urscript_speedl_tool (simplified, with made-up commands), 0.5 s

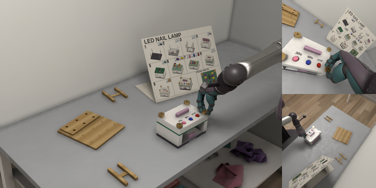R 281 784 1271, 0 100 0, -44 0 90, 14, tips 7 32 123, 25 59 126, 6 63 125, -10 40 59, -21 40 54. Base. Camera 891, 2 49 87, 100 -3 0

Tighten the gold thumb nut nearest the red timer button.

speedl(in_tool([0.000, 0.000, -0.002, -0.01, -0.01, 0.01]), a=5)
rq_move(254)
set_thumb([-0.007, -0.025, 0.012])
set_index([0.004, 0.014, 0.006])
set_middle([0.002, 0.009, 0.005])
set_ring([0.001, 0.003, -0.004])
set_little([-0.002, 0.004, -0.005])
set_base([0.000, 0.000, 0.000])
